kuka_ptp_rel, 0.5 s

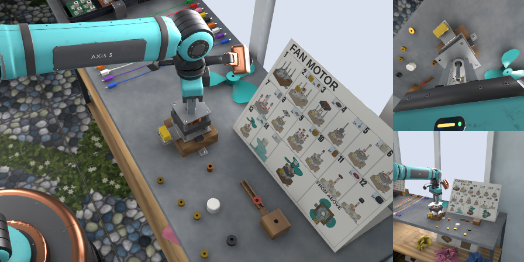R joints -11 3 100 0 76 18, 677 120 136, 0 0 -100, 12 99 0, 25. Camera 542 -517 926, 13 57 -81, 97 -23 0

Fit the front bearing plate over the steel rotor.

PTP_REL {A1 -0.04, A2 0.16, A3 0.86, A4 0.00, A5 -1.01, A6 0.04}
GRIP(0.0)
